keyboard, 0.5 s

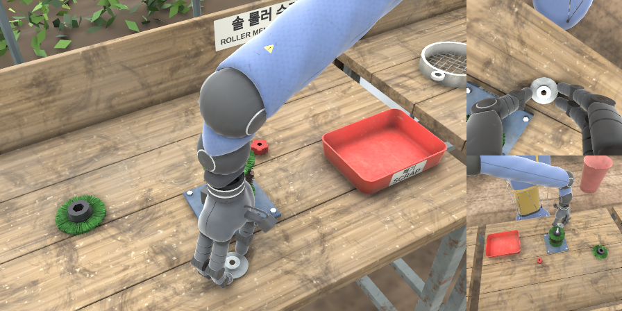R -32 723 530, 0 100 0, -58 0 -81, 43, tips 0 -33 176, 15 33 178, -15 32 178. Base. Camera 746, -3 67 74, 100 4 0

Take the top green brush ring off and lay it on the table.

> r8 w1 z8
